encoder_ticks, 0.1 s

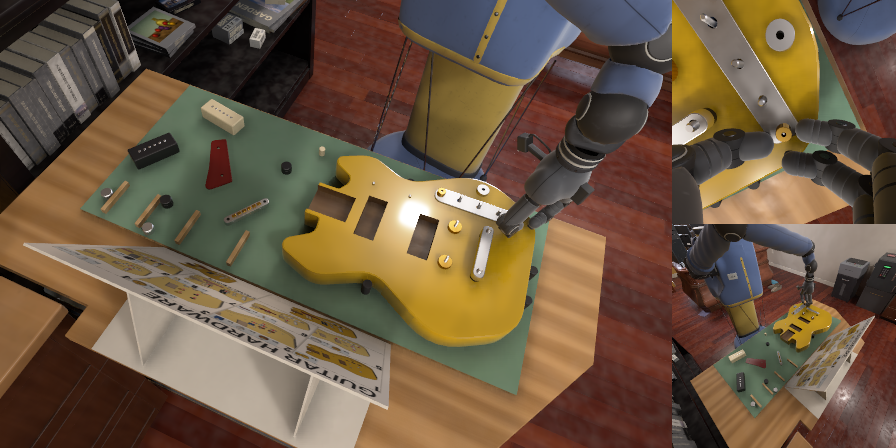R joints 120 -11 -107 95 -65 27 39, 591 319 62, 0 -1 -100, -93 37 -1, 13, tips 0 -21 159, 15 19 161, -15 9 157. Torso joints 550. Base. Camera 1154 244 716, -47 -24 -85, -56 82 8
3412,1924,831,3130,1309,2353,2491,13,0,-21,159,15,19,161,-15,9,157,550,0,0,2048

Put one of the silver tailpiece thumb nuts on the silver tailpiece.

3416,1925,834,3128,1307,2357,2490,21,0,-23,159,15,22,161,-15,20,160,550,0,0,2048
